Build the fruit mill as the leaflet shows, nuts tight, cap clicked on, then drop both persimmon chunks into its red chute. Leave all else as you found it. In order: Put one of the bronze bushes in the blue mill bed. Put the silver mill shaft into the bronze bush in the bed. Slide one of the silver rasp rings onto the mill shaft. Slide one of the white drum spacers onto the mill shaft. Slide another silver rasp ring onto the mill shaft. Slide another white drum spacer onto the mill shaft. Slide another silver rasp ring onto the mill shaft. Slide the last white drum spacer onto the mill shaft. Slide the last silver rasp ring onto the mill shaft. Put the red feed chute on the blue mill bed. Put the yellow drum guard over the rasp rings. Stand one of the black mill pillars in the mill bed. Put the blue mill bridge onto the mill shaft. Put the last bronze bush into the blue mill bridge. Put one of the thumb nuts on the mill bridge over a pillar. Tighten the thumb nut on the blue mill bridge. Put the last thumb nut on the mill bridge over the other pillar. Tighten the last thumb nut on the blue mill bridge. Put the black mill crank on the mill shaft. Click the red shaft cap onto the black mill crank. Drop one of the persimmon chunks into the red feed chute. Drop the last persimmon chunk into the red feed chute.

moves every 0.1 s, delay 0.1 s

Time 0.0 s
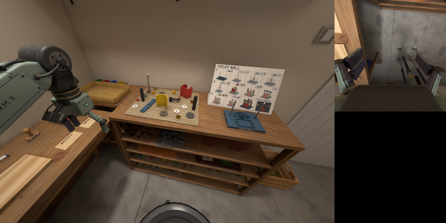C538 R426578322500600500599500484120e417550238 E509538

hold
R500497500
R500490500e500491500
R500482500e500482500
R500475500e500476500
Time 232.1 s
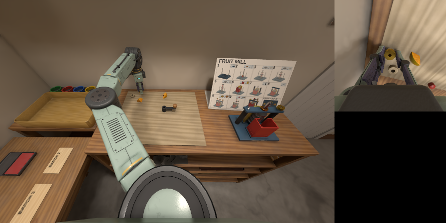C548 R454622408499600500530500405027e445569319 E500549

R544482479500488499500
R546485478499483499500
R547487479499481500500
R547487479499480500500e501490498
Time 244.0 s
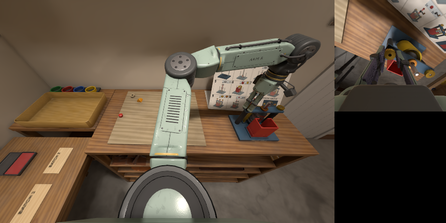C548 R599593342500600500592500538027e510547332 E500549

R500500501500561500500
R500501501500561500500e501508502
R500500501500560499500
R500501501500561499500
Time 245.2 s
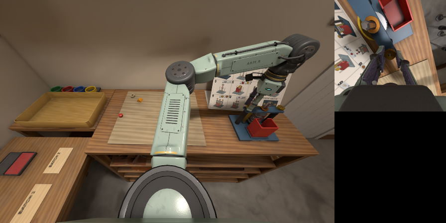C548 R599593342500600500440500420027e511553334 E500549

R501500500500560500500e501506501
R501500500500561499500e498496499
R501500500500562499500e498494499
R500500500500561500500
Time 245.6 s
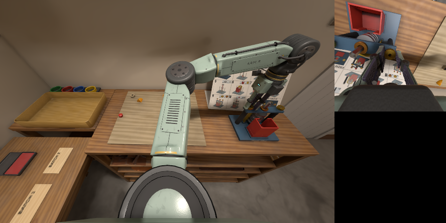C548 R599593342500600500400500495027e511553333 E500549

R500500500500560500500e502508502
R500500500500560499500e501508502
R500500500500557500511
R500500500500539500500e501504501
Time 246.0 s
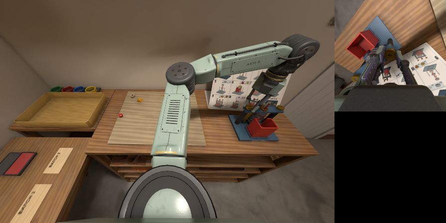C548 R599593342500600500432500573027e512555334 E500549

R500501500499519500500
hold
R500500500500501500500
hold
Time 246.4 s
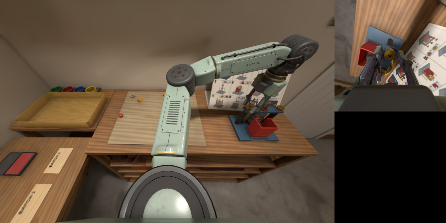C548 R599594342500600500463500593038e512557334 E500549

hold
hold
hold
R500500500500484500500
R500500500500467500500e499496499
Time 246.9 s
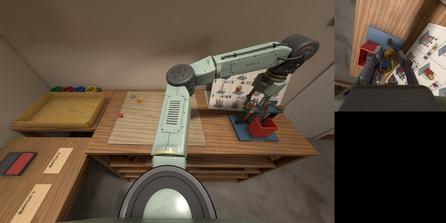C548 R599593342500600500463500593038e512556334 E500549

R500500500500452500500
R500500500500445500500e497491498
R500500499500440500500
R499500499500440500500e498491498
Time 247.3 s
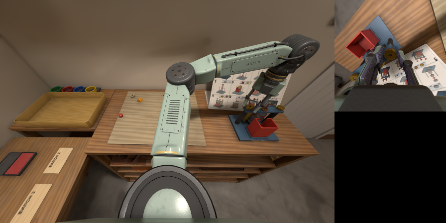C548 R599593342500600500416500554038e512554334 E500549

R500500500500439500500e497490497
R500500500500439500500
R500500500500439500500e498489497
R500500499499439500500
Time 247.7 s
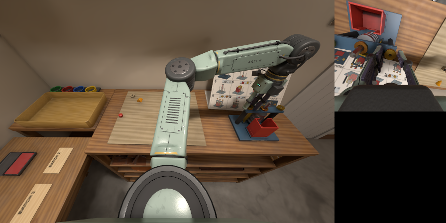C548 R599593342500600500404500471038e511550333 E500549

R500500500500439500500e497487496
R500500500500440500500
R500500500500439500500e498486495
R501500500500441500500
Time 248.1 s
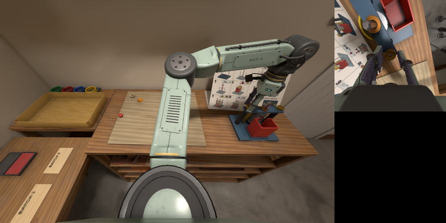C548 R599594342500600500462500408038e510546331 E500549

R501500500500439500500e500498499
R500499500500440500500
R500500500500439500500
R500500500500439500500e499501500
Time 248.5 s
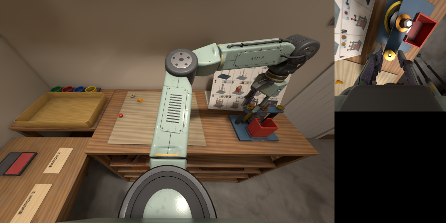C548 R599593342500600500545500411038e510543330 E500549

R500500500500440500500
R500500501500440500500e501505502
R500500501500439500500
R500501500500440500500
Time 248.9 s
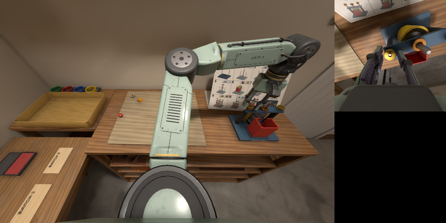C548 R599593342500600500597500477038e510543330 E500549

R500500500500440500500e499500500
R500499500500438500500
R500500500500439500500
R500500500500443500482e499488495
